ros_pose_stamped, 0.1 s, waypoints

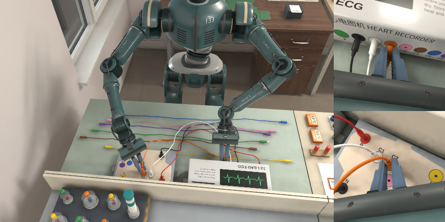R 677 -184 69, 48 43 -76, 66 -75 0, 10. L 583 164 45, 76 2 -65, 1 -100 -2, 10. Base. Camera 1301 48 1145, -66 -12 -74, -13 99 -4
right_pose: {position: {x: 0.6768, y: -0.1839, z: 0.0690}, orientation: {x: -0.878, y: -0.332, z: -0.321, w: 0.124}}
right_gripper: {position: 0.0102}
left_pose: {position: {x: 0.5832, y: 0.1639, z: 0.0448}, orientation: {x: -0.907, y: 0.000, z: -0.421, w: 0.010}}
left_gripper: {position: 0.0102}
base: {forward: 0.0000, left: 0.0000, turn_left: 0.000}

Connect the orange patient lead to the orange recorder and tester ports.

right_pose: {position: {x: 0.6769, y: -0.1838, z: 0.0576}, orientation: {x: -0.879, y: -0.330, z: -0.322, w: 0.120}}
right_gripper: {position: 0.0005}
left_pose: {position: {x: 0.5917, y: 0.1638, z: 0.0457}, orientation: {x: -0.907, y: -0.001, z: -0.422, w: 0.007}}
left_gripper: {position: 0.0000}
base: {forward: 0.0005, left: 0.0004, turn_left: -0.001}
